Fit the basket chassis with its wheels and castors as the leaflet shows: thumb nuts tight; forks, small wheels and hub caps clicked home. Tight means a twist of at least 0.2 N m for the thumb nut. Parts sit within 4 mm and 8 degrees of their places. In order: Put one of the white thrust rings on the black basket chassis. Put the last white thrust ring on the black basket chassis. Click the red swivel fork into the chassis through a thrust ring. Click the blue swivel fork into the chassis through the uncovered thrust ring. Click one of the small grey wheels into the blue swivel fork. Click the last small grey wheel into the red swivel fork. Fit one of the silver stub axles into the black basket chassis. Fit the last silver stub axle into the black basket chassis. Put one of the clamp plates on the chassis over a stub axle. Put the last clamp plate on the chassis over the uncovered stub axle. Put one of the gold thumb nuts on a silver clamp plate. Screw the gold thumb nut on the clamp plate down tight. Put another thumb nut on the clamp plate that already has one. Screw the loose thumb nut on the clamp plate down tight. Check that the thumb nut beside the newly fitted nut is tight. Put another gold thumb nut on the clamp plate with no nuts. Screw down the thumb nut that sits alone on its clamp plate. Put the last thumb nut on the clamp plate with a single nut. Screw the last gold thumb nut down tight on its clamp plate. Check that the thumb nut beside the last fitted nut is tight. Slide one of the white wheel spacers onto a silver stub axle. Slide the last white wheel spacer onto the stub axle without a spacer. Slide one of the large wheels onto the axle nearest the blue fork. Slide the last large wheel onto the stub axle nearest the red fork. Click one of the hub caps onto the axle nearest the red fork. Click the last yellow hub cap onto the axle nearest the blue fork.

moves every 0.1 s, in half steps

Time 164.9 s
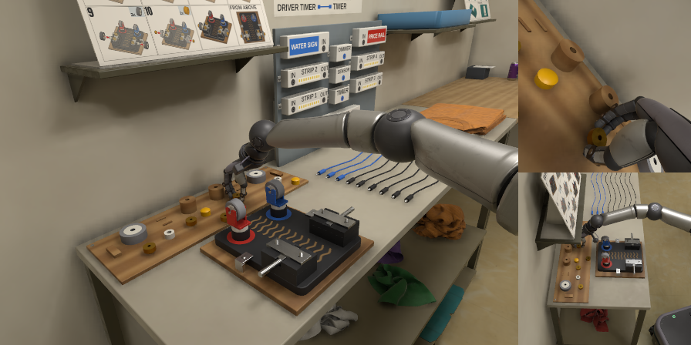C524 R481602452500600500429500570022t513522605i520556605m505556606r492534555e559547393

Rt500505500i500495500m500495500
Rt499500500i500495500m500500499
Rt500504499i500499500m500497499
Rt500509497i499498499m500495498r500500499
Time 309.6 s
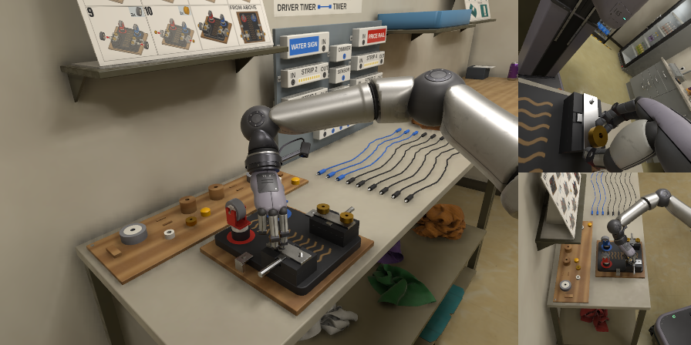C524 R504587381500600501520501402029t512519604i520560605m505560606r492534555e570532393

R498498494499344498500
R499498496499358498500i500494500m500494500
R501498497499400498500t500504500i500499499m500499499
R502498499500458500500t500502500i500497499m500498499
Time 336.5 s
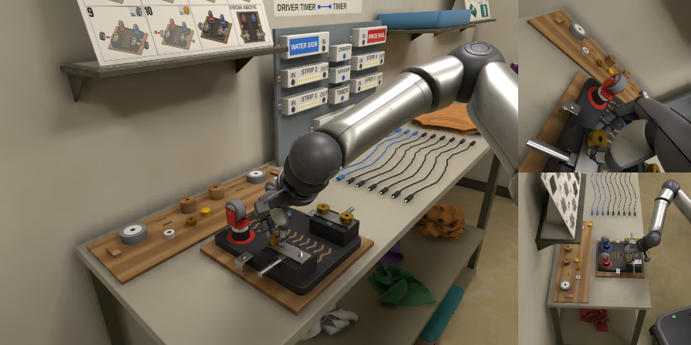C524 R503587381500600499457501590018t509524604i520551604m505556605r491535548e580522391

R500498500500554500500t507514496e449480486
R502498499500554500500m499490496r500501499
R502498499502554499500
R502498499502554499500t510515496
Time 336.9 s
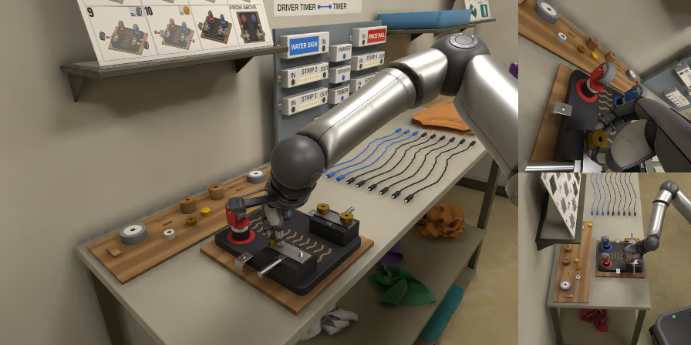C524 R503587381500600499481501598017t508524604i520551605m505556605r491536547e572518388

R502498499502550499500
R502498499500538500500t512515496
hold
hold
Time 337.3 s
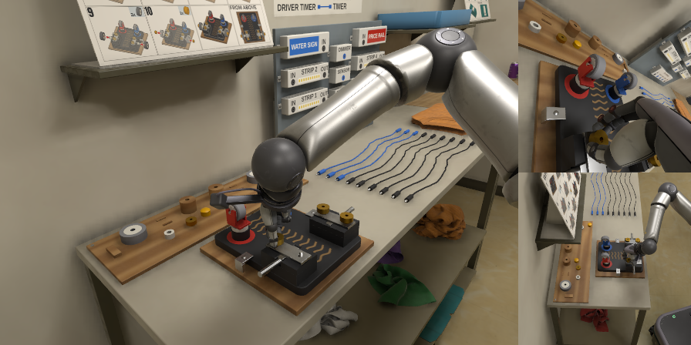C524 R503587381500600499506501600015t515526604i520549604m505556605r491537547e567516386

Rt503513496i499496499m500487495
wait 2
Rt501507498i499499499m500493498
Rt500501500i500501500m499500500
Rt500499500i500502500m500502500
Rt500498500i500503500m500503500
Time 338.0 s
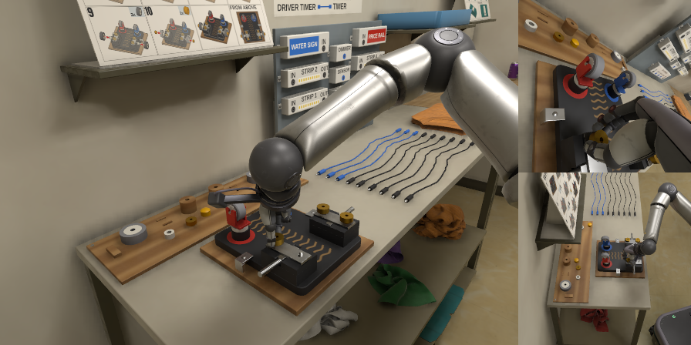C524 R503587381500600499508501600016t516525604i521550604m505558606r491537547e566516386

Rt500496500i500504500m500503500
Rt500492500i501511501m500506500r500499502
Rt498493500i500512500m500504499r500499504
Ri499509500r500499504
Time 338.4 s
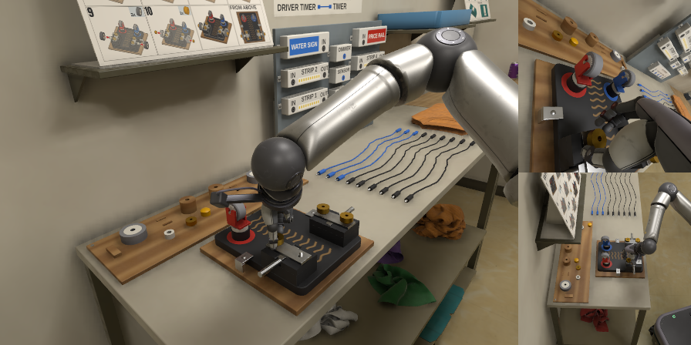C524 R503587381500600499508501600031t515518604i521560605m505563606r491536548e567516386

Rt498498500i499503500r500499505
Rr500499504
R491486501500494500500t499499500r500499504
R476462507500486500500
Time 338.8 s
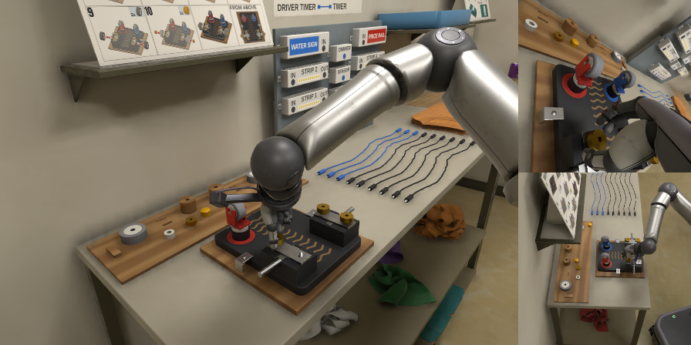C524 R503586381500600499507501600035t513516604i520563605m505563605r491534554e567516386

R442452518500470500500e494496495
R400458531501450502500e477502494
R369474546501432502500e462514497
R355488557501420502500i500501500e454524500
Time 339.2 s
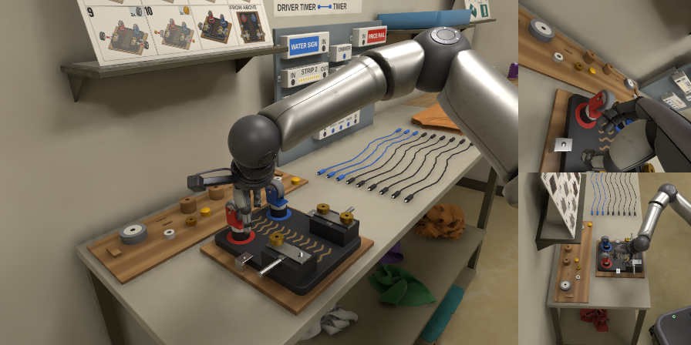C524 R488580386500600499480501598035t513516604i520563605m505563605r491534555e564516385

R359500574501416502500e457536505
R372510589501414502500e463546510
R392520608502414503500e470558516
R409530625502414503500e472570519
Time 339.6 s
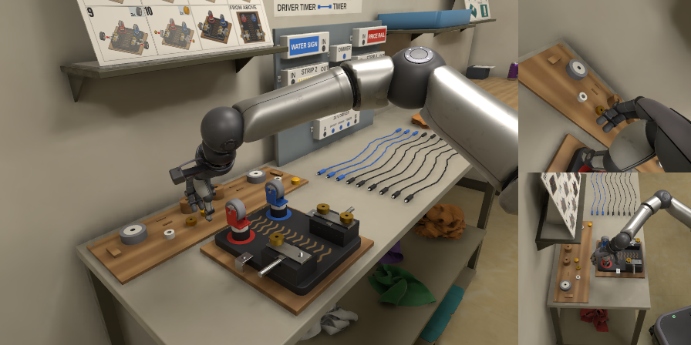C524 R468582399502600498439503579035t513516604i520564605m505563605r491534555e557522385

R424538634502416503500t500499500e468582517
R438544637502422503500e451594509
R452550622503434505500
R470558588503454505500
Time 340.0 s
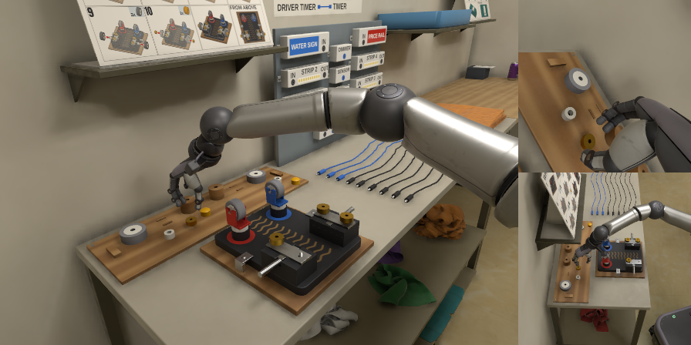C524 R458589419502600498413502549036t513515604i520564605m505563605r491534555e550535387

R484558552503474505500
R494542523502488503500
hold
hold
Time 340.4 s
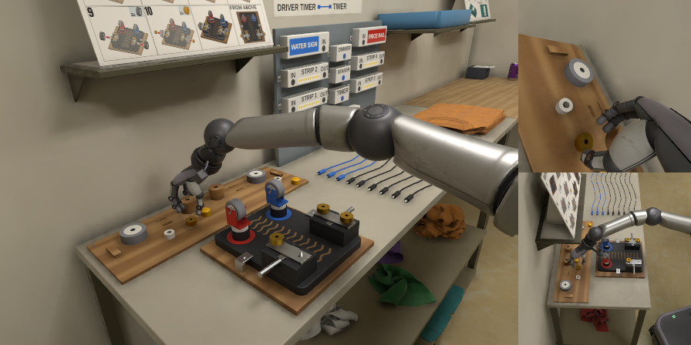C524 R456595424501600499409501542036t513515604i520564605m505563605r491534555e546543386

hold
hold
R501512497
R502526496
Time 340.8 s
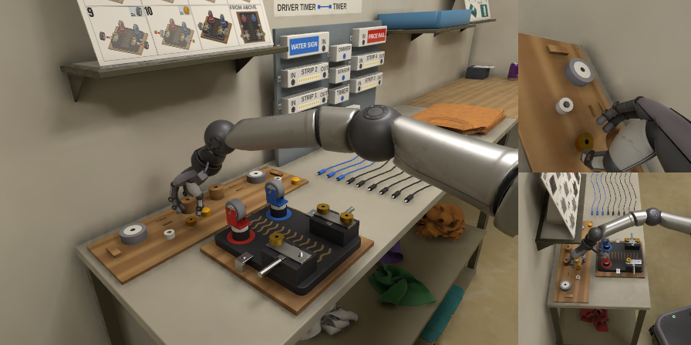C524 R456597424500600500409500542036t513515604i520564605m505563605r491534555e546543386

R502536496
R502536496501498502500
R501526497
hold
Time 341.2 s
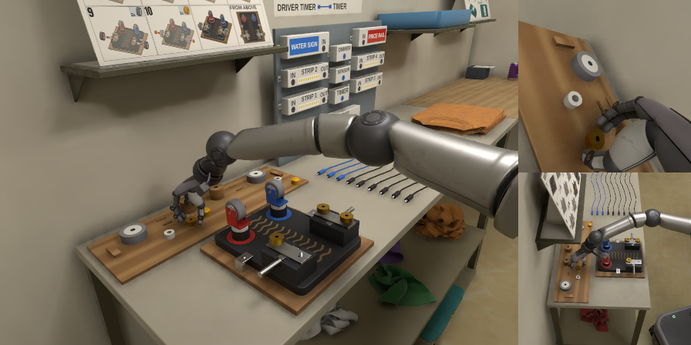C524 R456602424500600500409500541036t513515604i520564605m505563605r491534555e546546386

hold
Rt500504500i500497500m501497500
Rt500505500i500496500m501496500
Ri500496500m500496500
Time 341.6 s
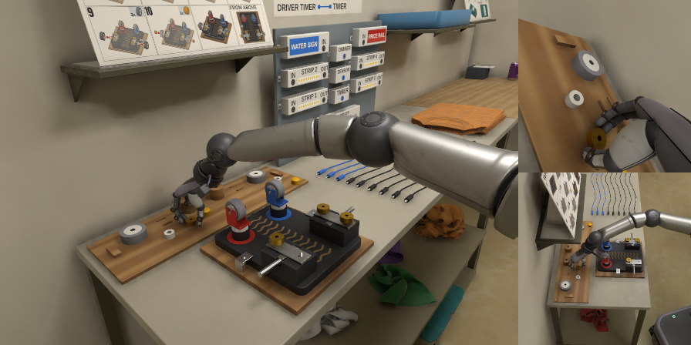C524 R456603424499600500409500541030t513519604i520561605m506560605r491534555e546546386

Rt500504500i500496500m500496500
Ri500496500m500496500
Rt500503500i500496500m500496500
Rt499503500i500496500m500496500
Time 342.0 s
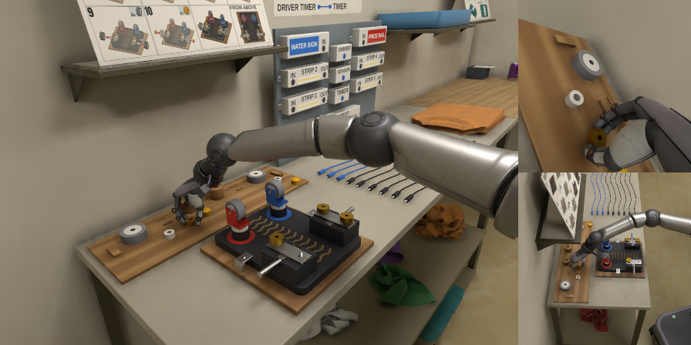C524 R456603424499600500409500541022t513522604i520556605m505556605r491534555e546546386

Rt499503500i500496500m500496500
Rt500499500i500496500m500501500
Ri500496500m500501500
Rt500503499i499500500m500498499
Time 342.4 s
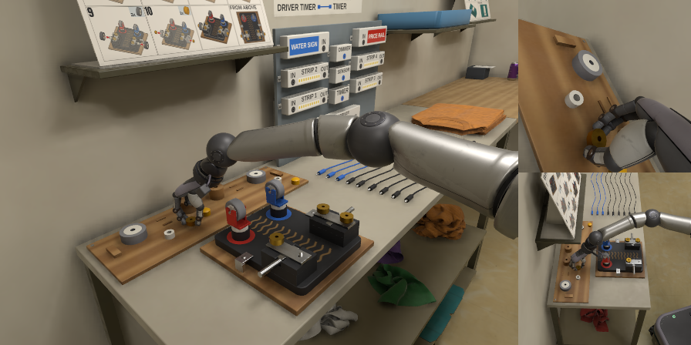C524 R456602424499600500409500541022t513521604i520553605m505556605r491534555e546546386

Rt501510498i499499499m500495499r500500499
Rr500500497
Rt500507499m500497499
Rt500507498i500497499m500496498
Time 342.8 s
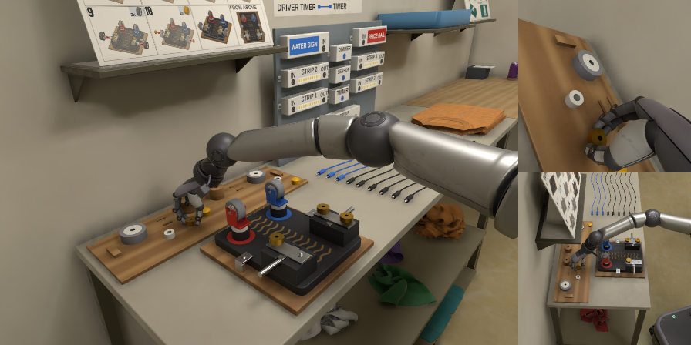C524 R456603424499600500409500541019t513523604i520554605m506555605r491534552e546546386

Rt500508498i500496499m499495498r500500498
Rr500500498
Rt500509498r500500498
Rr500500498
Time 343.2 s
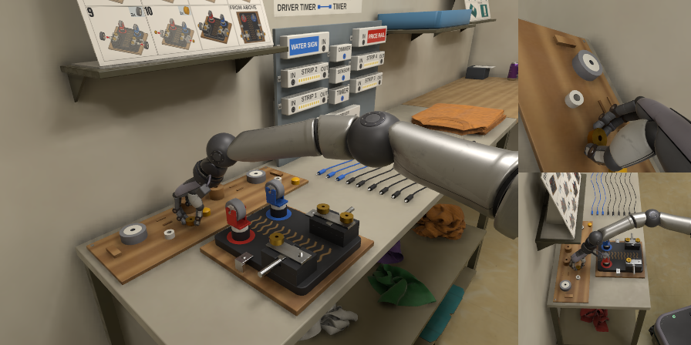C524 R456603424499600500409500541019t513523604i520553605m505555605r491534550e546546386

Rm500495498r500501498
Rt500509498r500501498
Ri499496499m500494498r500501498
R503496498
Rt500510497r500501499
hold
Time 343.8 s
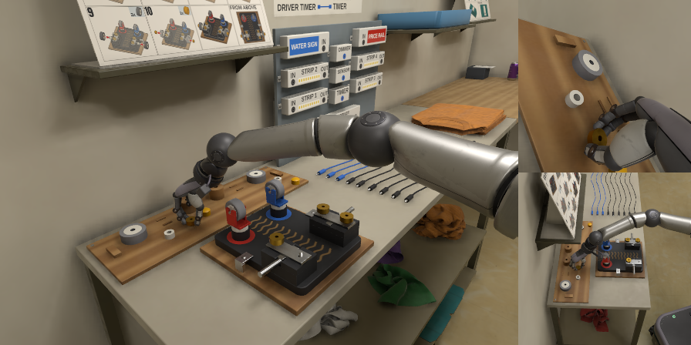C524 R456603424500600500409500541018t513523604i520553605m505555605r491535547e546546386

R501496497t500511497
hold
hold
Rm500493498
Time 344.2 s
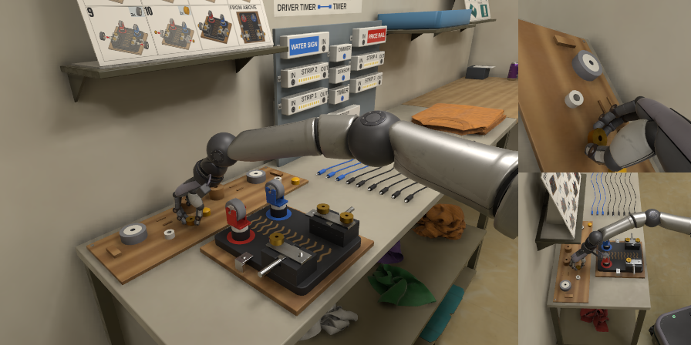C524 R456602424499600500409500541018t513523604i520553605m505555605r491536547e546546386

R506482491500492500500t500511497i499495499
R511454478500478500500
R523434455500452500500m500493497
R535430428500420500500
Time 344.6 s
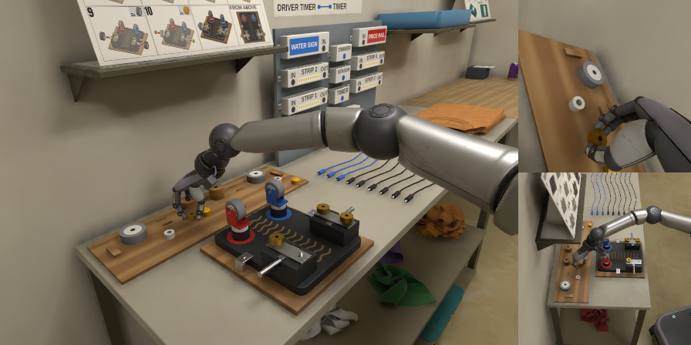C524 R458598421500600500405500532018t513523604i520553605m505555605r491536547e549543388

R547438405500394500500e558498528
R552444392500378500500e549508522
R556448390500372500500e529510514
R561450391500370500500e519506506
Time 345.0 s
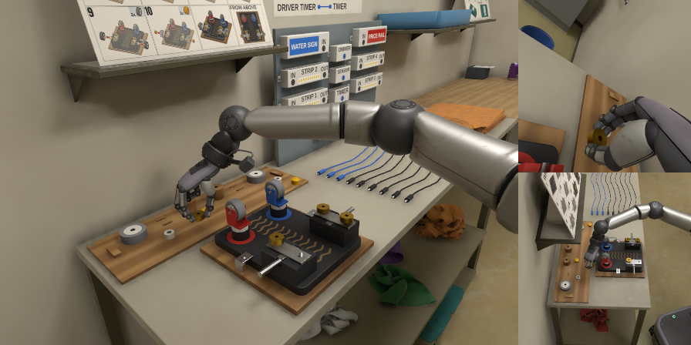C524 R466588405501600500406501466018t513523604i520553605m505554605r491536547e557543392

R567452396498370501500e502506503
R573458402498368501500
R582464410498368501500
R588468416498368501500
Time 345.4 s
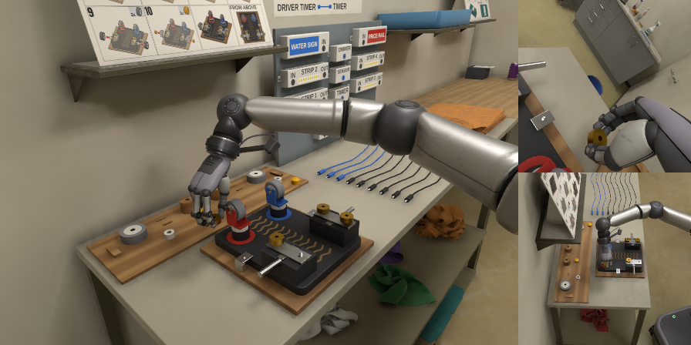C524 R478582390500600501450501413018t513523604i520553605m505554605r491536547e558543392

R596472425497368499500
R602476433497370499500
R609480440496370498500e509500503
R615484446496370498500e516496506
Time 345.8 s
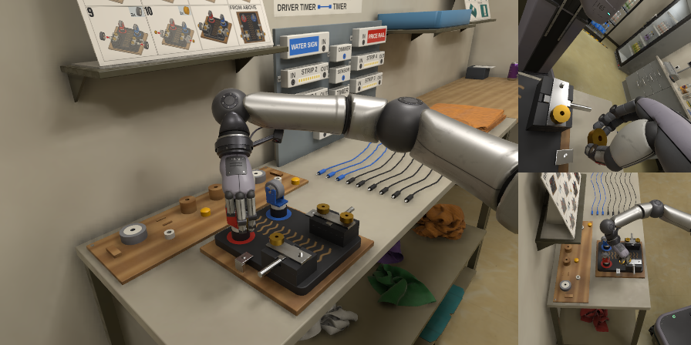C524 R491579381499600500508500400018t513523604i520553605m505554605r491536547e559542392

R616486450499370498500e525478505
R614490451499374498500e533456502
R598504460499392498500e532452500
R573528469498424497500e522466500
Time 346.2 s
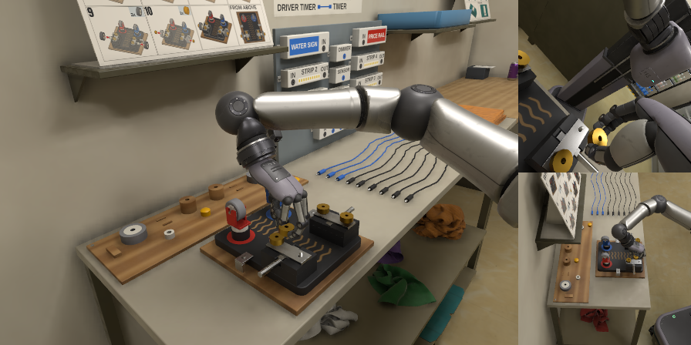C524 R510578373499600499573500431018t513523604i520553605m505554605r491536547e563538393

R544538482498454497500e514480500
R522530490
hold
hold
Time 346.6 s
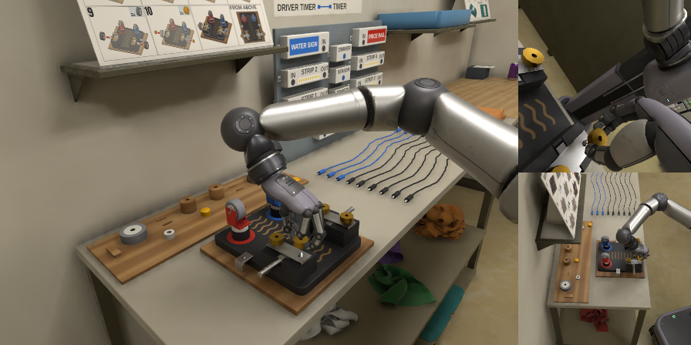C524 R514583372500600498581499442018t513523604i520553605m505554605r491536547e565535393

hold
hold
hold
Rt499511497
R499500498
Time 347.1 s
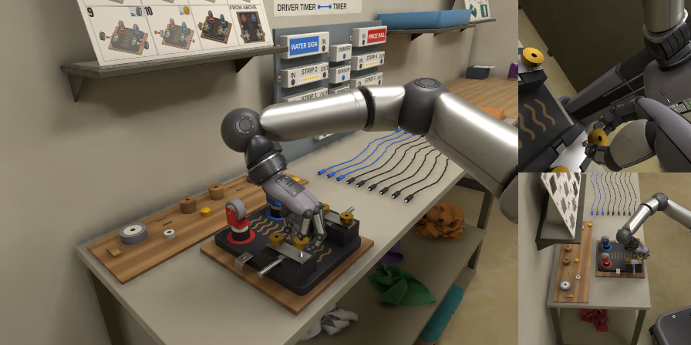C524 R514583372500600498582499442018t512523604i520553605m505554605r491536547e565535393

R499506498
R499512498e499496498
R499516498e501492497
R500516500e501492497
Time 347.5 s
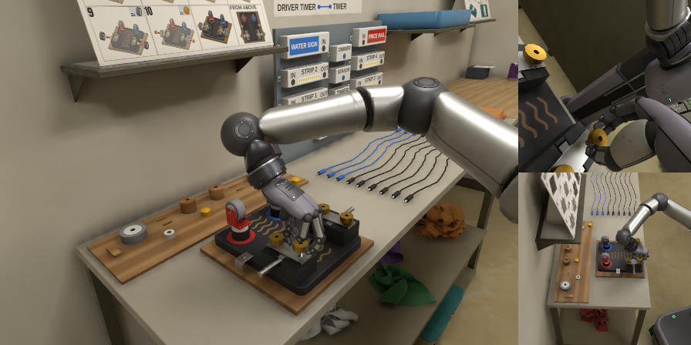C524 R514585372500600498582498442018t512523604i520552605m505555605r491536547e565535393

hold
hold
R501502497
hold
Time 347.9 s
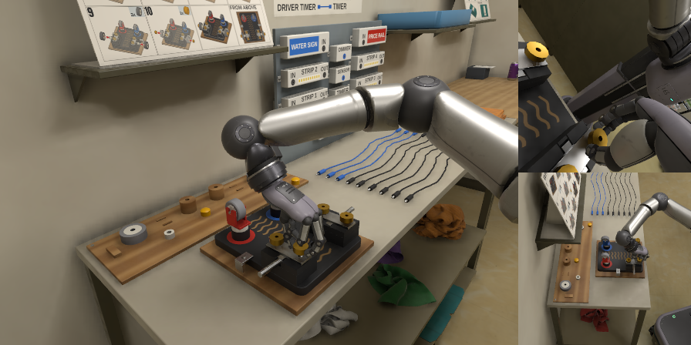C524 R514586372500600498582499442018t511523604i520552605m505555605r491536547e565534393

hold
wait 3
R499498498
hold
hold
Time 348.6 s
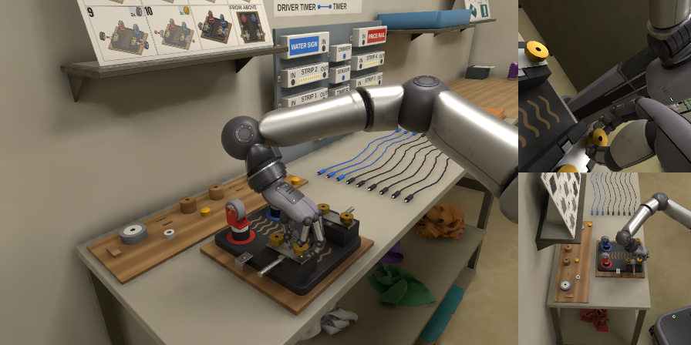C524 R514586372500600498582499442018t511523604i520553605m505555605r491536547e565534393

R499502498
R499504498
Rt501511498m500492497
hold
hold
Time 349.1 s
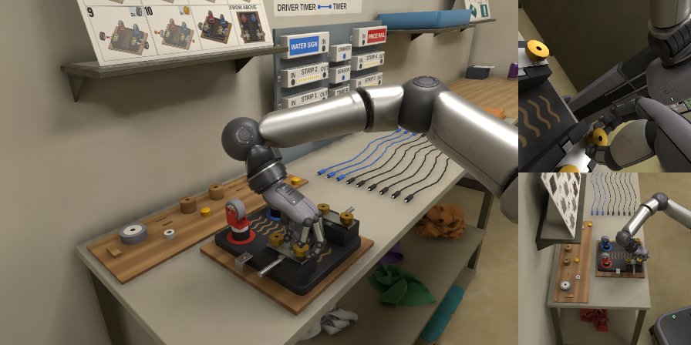C524 R514586372500600498582499442018t512524604i520553605m505555605r491536547e564534393

R498502497501546502500
R499502496501594502500
R499502496501632502500
R499500496500648500500
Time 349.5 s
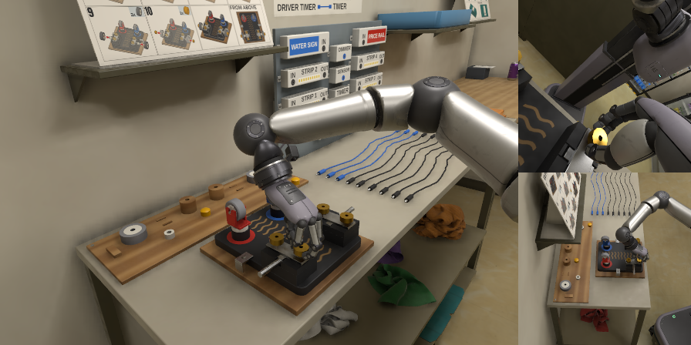C524 R514586372499600499564500423018t512524605i520553605m505555605r491536547e571535394

R499500496499654498500
R498500494497656499500
R497502495498658501500
R497502495497658502500
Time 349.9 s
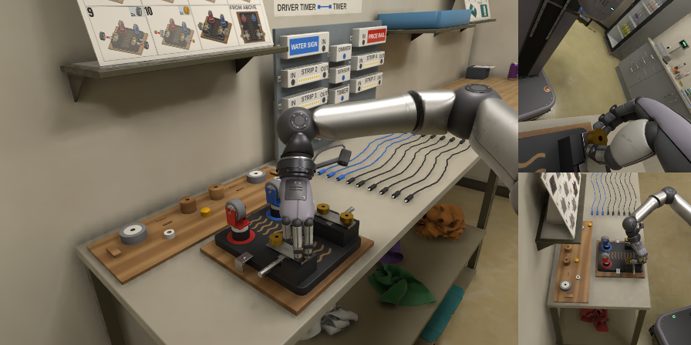C524 R514586371499600501488501401018t512523605i520553605m505555605r491536547e590540396

R497502495497656502500
R495500496498656504500
R495500496498654504500t502511497
R493500497498652504500
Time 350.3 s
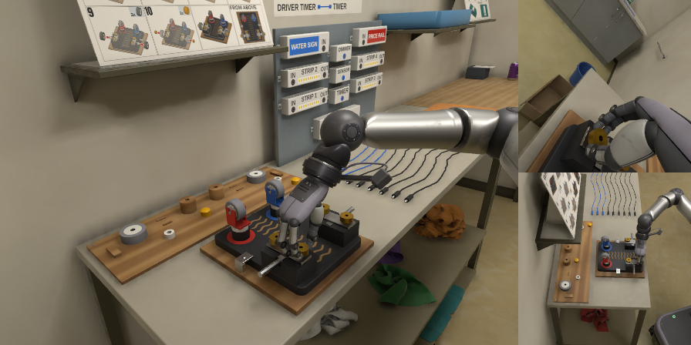C524 R514587371501600502413502451018t511524605i520552605m505555605r491536547e605550394

R493500497499650506500
R493500497499650506500
R493500497501652504500
R494500499501654504500e404420519
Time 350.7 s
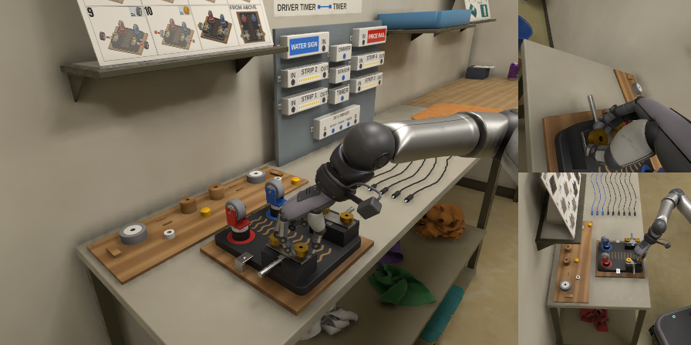C524 R514587371502600501402502519018t511524604i520552605m505555605r491536547e604548394

R493500500502656503500
R494500502503656505500
R496500501505656504500
R496500501506654501500t503511497e350414469
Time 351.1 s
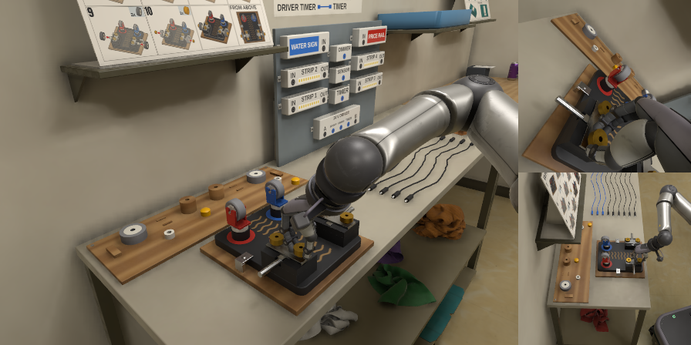C524 R513587371501600499456501590018t511523604i520552605m505555605r491536547e583534395

R497500499506620501500e387432466
R497500499504574499500
hold
hold
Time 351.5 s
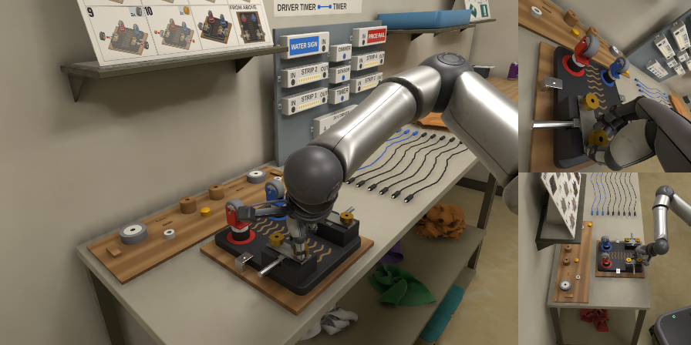C524 R513587372501600500505500600018t511523604i520552605m505555605r491536547e570525391

R498500497
hold
Rt504512497
Rt504510498i500497499m500493498
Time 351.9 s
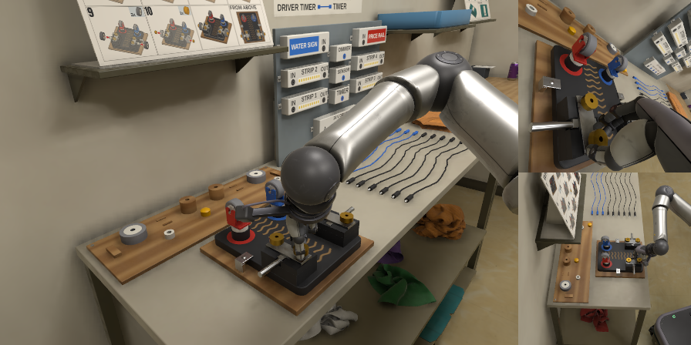C524 R513587372502600500507499600018t511523604i520552605m505555605r491536547e569525391

R501500497t502504499i500499499m500497499
R502500496500498500500t500499500i500501500m500501500e505488497
R503500498498464501500t500498500i500502500m500502500e536490502
R503500498498418501500t500497500i500503500m500503500
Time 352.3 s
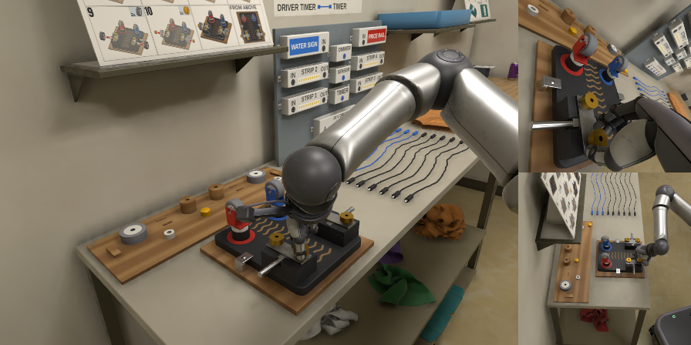C524 R513587372501600500506499600020t511522604i520553605m505556605r491536547e570524391

R503498498497380502500t500496500i500504500m500504500
R503498498499358503500m500502500
R501498497499350503500m500501500
R499498496502346503500i500502500r500499503
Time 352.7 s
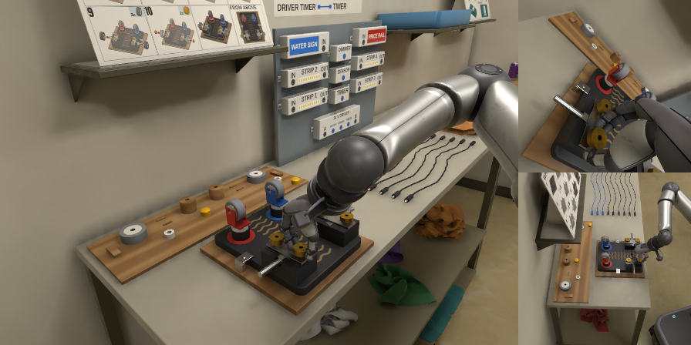C524 R514587372501600498448502586028t511519604i520557605m505560605r491536547e591533395

R498498497502344503500t501500500i500502500r500499504
R499498498502344503500r500499504
R497496499502344503500r500499505
R497496499501344504500i500501500r500499504
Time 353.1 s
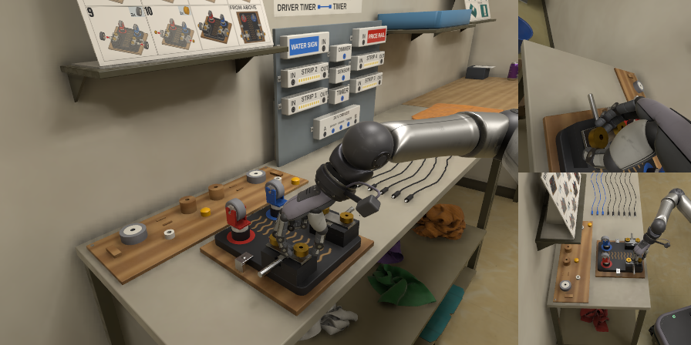C524 R514587371503600499400503509029t512518604i520559605m505560605r491535552e606551394

R496496501499344506500m500501500r500499503
R497496502499344506500
R497496499499344506500r500500501e425428515
R497496499498344504500
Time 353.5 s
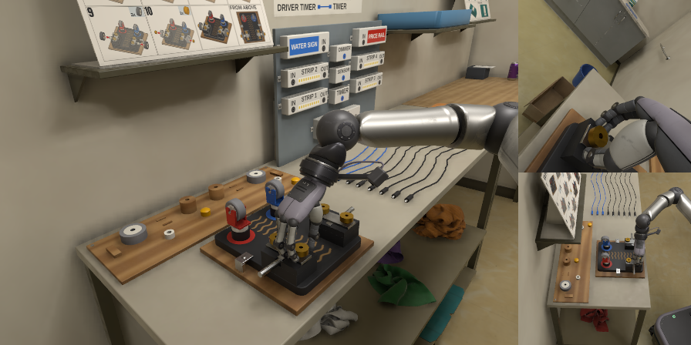C524 R514587372502600501426503432030t512518604i520560605m505560605r492534555e602545395

R495496496495344503500
R494496495495344503500
R495496493497344502500
R495496493497344502500t500502500i500499500m500497500e372462486
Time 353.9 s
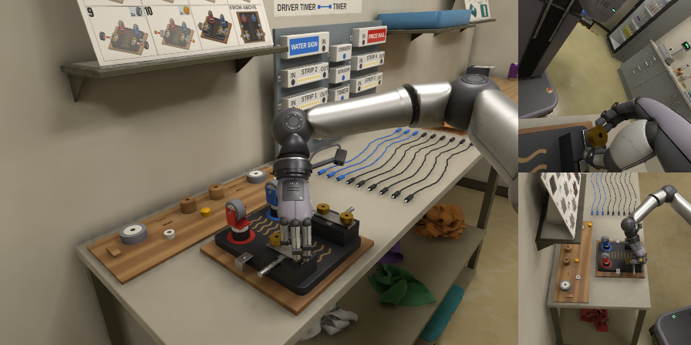C524 R514587372501600501490501400030t512518604i520560605m505561605r491534555e583534395

R498496494497344499500t500505500i500496500m500495500e377474480
R499498496497348499500m500495500
R499498496499382498500t500504500i500496500m500495500
R501498497499430498500t500504500i500501500m500500499
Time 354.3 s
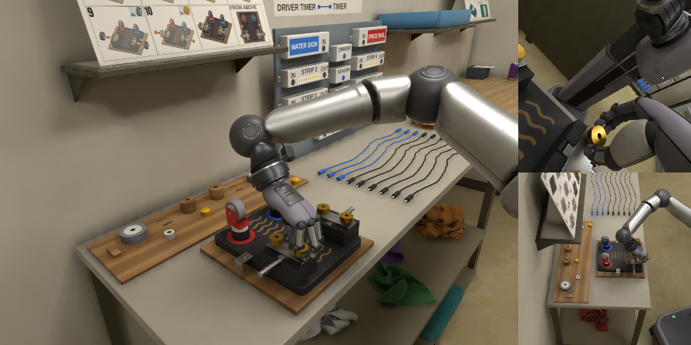C524 R513587371500600500572500431022t513522604i520557605m505556606r491534555e566530392

R500498500500504500500t500501500i499500500m500498499
R502498499500570500500t500506498i499497499m500497498r500500499
R502498499500618500500t501510497i499494499m500494498r500500497
R501498497500642500500t501508498i500496500
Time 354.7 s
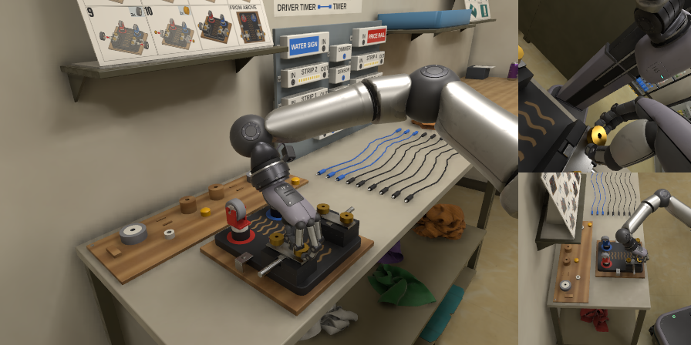C524 R513587372500600500559501419020t512524604i520556605m506556605r491534554e569530393

R501498497500652500500t501508498
R499498498500656500500t501510497i500496499m499494498r500500498e631546515
R501498497498656501500t502511497i499495498m499493498r500500498
R498498497497656502500r500500498
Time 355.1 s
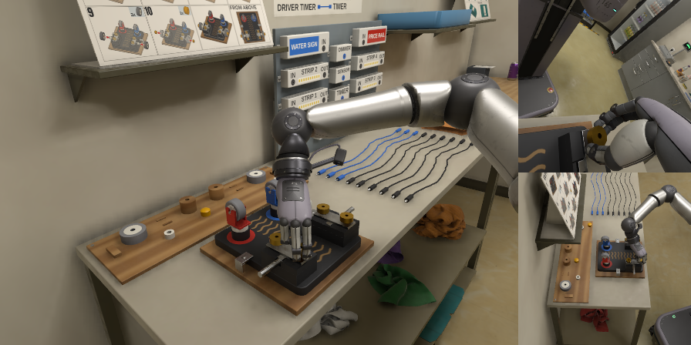C524 R514587372501600502481502402019t512524604i520556605m505556605r492534551e588536396

R498498497497654502500r500500498
R498498497498654504500r500500498
R497498495498654504500
R497496495501656504500r500501498
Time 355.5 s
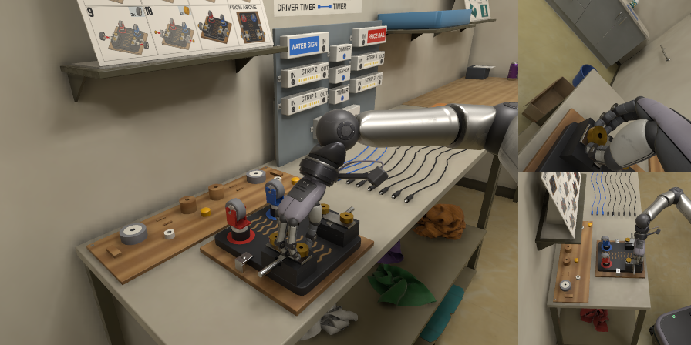C524 R514587372502600501420502439019t512524604i520556605m505556605r492534549e604549394

R497496495501656504500
R495496496501656504500
R496496498501656504500
R496496498502656506500r500501499
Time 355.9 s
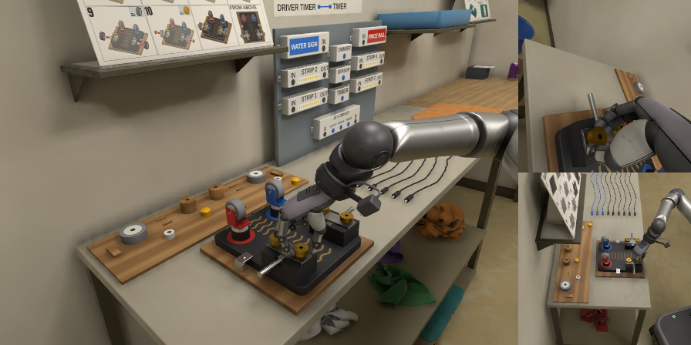C524 R514587372503600500402503518019t512524604i520556605m505555605r491535548e605548394

R496496498503656505500e379368503
R496496498505656504500
R496496498506656501500
R496496498506654501500e345410465
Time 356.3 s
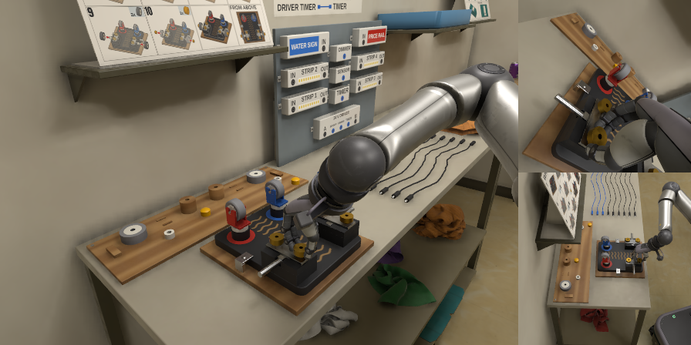C524 R514587371501600498457502590019t512524604i520555605m505555605r491536547e585528394

R496496498506618501500
R496496498504574499500
hold
hold
